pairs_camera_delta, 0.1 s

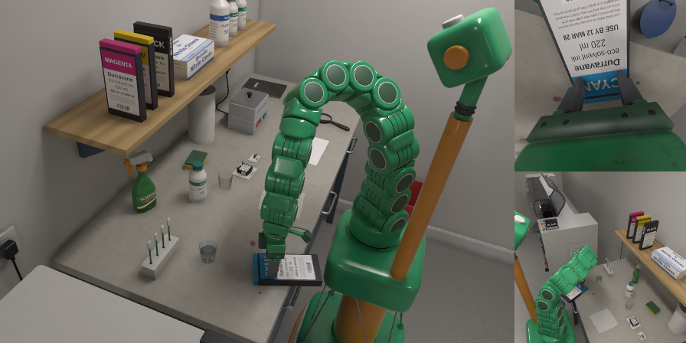R 42 272 1288, -8 80 59, 6 60 -80, 60. Camera 1016, 8 -80 -59

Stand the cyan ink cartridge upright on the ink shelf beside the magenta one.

position x=+3 y=+0 z=+0 rotation rx=+0.7 ry=+0.1 rz=-0.1 grip=+1
